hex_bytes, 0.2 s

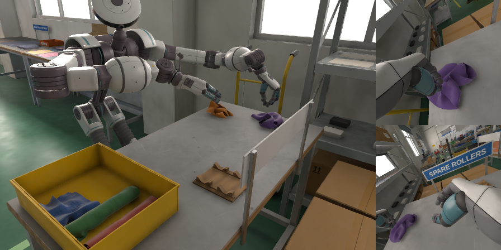R 118 394 1168, 69 58 43, 52 0 -85, 30, tips 21 33 153, 30 83 155, 6 84 155. L 437 517 1407, -9 100 4, -92 -9 38, 0, tips 20 -50 153, 31 -66 155, 6 -66 154. Base. Camera 1465, 0 42 91, 100 -1 0

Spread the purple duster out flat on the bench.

800800800800800800BFA80080080080080080080080080087E7D07F18127F392BCDB8008837FF80178C7FB8007867FE800800800
